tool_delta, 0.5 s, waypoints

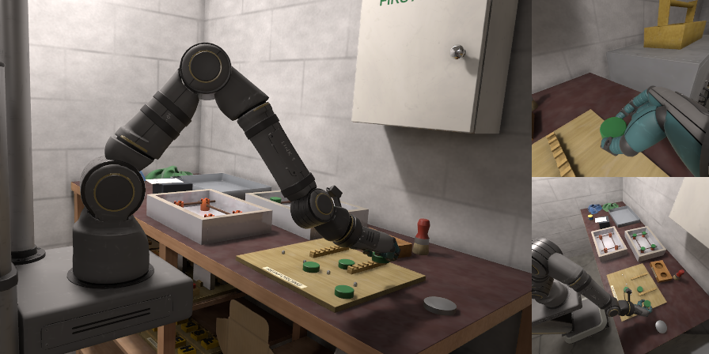R 258 302 904, 34 64 69, 90 0 -44, 21, tips 13 15 105, 12 60 105, 6 38 53. Camera 1199, 1 17 99, 100 -6 0

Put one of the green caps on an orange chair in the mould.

R560381495511500491485t500512498i502489498m500500500
